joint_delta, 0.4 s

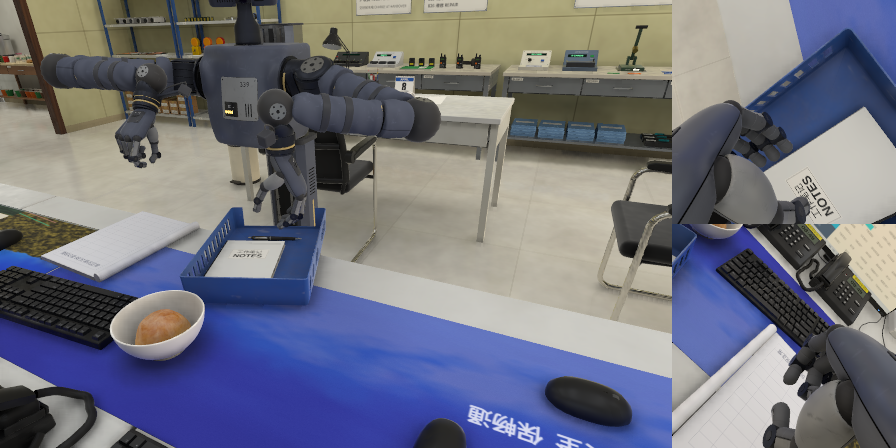R joints 100 42 -93 142 -120 85 -91, 395 -87 192, 0 0 -100, 98 21 0, 9, tips 17 30 106, 18 64 107, 6 43 74, -10 40 66, -21 39 59. L joints 59 71 -55 125 84 -101 163, 418 286 136, 22 -54 -81, 30 -75 59, 45, tips 15 -17 124, 21 -77 126, 4 -77 125, -12 -77 122, -28 -79 109. Torso joints 621. Camera 1090 787 510, -80 -41 -44, -44 90 -3

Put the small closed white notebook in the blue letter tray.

R500499500500499500500499t500500500i500500500m500500500r500500500l500500499 L605489509487586423514499t500501500i500500500m500499500r500500500l500500500
